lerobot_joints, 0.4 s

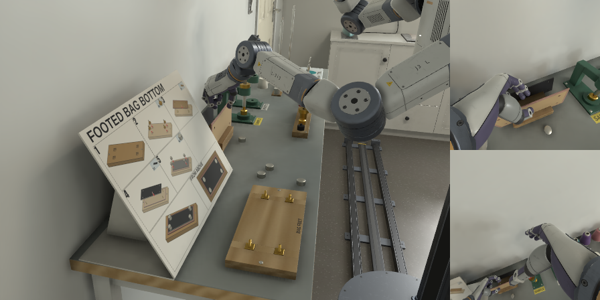R joints 39 64 4 116 -113 84 -91, 544 -362 459, 49 66 -57, 75 -65 -11, 96, tips 15 -12 123, 21 106 124, 4 106 125, -13 107 122, -28 104 102. L joints 53 8 -55 75 38 -60 49, 648 -88 128, -8 -41 -91, -98 18 0, 26, tips 15 -26 124, 24 -68 125, 6 -67 125, -10 -41 66, -21 -39 59. Torso joints 781. Base. Camera 576 1036 515, 5 -90 -43, -100 -6 2
{"right_j1.pos": 39.2, "right_j2.pos": 63.7, "right_j3.pos": 3.5, "right_j4.pos": 116.4, "right_j5.pos": -112.9, "right_j6.pos": 83.8, "right_j7.pos": -90.9, "right_grip.pos": 100, "right_thumb_x.pos": 14.9, "right_thumb_y.pos": -12.0, "right_thumb_z.pos": 123.1, "right_index_x.pos": 21.1, "right_index_y.pos": 105.6, "right_index_z.pos": 124.2, "right_middle_x.pos": 3.9, "right_middle_y.pos": 106.3, "right_middle_z.pos": 125.3, "right_ring_x.pos": -12.6, "right_ring_y.pos": 106.7, "right_ring_z.pos": 121.6, "right_little_x.pos": -28.1, "right_little_y.pos": 104.4, "right_little_z.pos": 102.2, "left_j1.pos": 53.5, "left_j2.pos": 8.0, "left_j3.pos": -54.7, "left_j4.pos": 74.9, "left_j5.pos": 38.2, "left_j6.pos": -60.4, "left_j7.pos": 48.9, "left_grip.pos": 27, "left_thumb_x.pos": 15.1, "left_thumb_y.pos": -26.1, "left_thumb_z.pos": 124.1, "left_index_x.pos": 23.7, "left_index_y.pos": -67.5, "left_index_z.pos": 125.2, "left_middle_x.pos": 6.5, "left_middle_y.pos": -67.3, "left_middle_z.pos": 125.3, "left_ring_x.pos": -9.6, "left_ring_y.pos": -40.6, "left_ring_z.pos": 65.8, "left_little_x.pos": -21.4, "left_little_y.pos": -39.0, "left_little_z.pos": 59.5, "t1.pos": 780.9, "forward.pos": 0.0, "left.pos": 0.0, "turn_left.pos": 0.0}

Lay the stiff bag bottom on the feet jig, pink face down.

{"right_j1.pos": 39.0, "right_j2.pos": 63.8, "right_j3.pos": 3.7, "right_j4.pos": 116.5, "right_j5.pos": -112.9, "right_j6.pos": 83.8, "right_j7.pos": -90.9, "right_grip.pos": 100, "right_thumb_x.pos": 14.9, "right_thumb_y.pos": -12.0, "right_thumb_z.pos": 123.1, "right_index_x.pos": 21.1, "right_index_y.pos": 105.6, "right_index_z.pos": 124.3, "right_middle_x.pos": 3.9, "right_middle_y.pos": 106.3, "right_middle_z.pos": 125.3, "right_ring_x.pos": -12.6, "right_ring_y.pos": 106.7, "right_ring_z.pos": 121.6, "right_little_x.pos": -28.2, "right_little_y.pos": 104.3, "right_little_z.pos": 102.2, "left_j1.pos": 52.1, "left_j2.pos": 8.3, "left_j3.pos": -56.4, "left_j4.pos": 72.8, "left_j5.pos": 38.4, "left_j6.pos": -56.2, "left_j7.pos": 48.0, "left_grip.pos": 27, "left_thumb_x.pos": 15.4, "left_thumb_y.pos": -25.8, "left_thumb_z.pos": 123.7, "left_index_x.pos": 23.8, "left_index_y.pos": -67.7, "left_index_z.pos": 125.2, "left_middle_x.pos": 6.5, "left_middle_y.pos": -67.3, "left_middle_z.pos": 124.8, "left_ring_x.pos": -9.6, "left_ring_y.pos": -40.6, "left_ring_z.pos": 65.9, "left_little_x.pos": -21.2, "left_little_y.pos": -39.0, "left_little_z.pos": 59.5, "t1.pos": 781.4, "forward.pos": 0.0, "left.pos": 0.0, "turn_left.pos": 0.0}
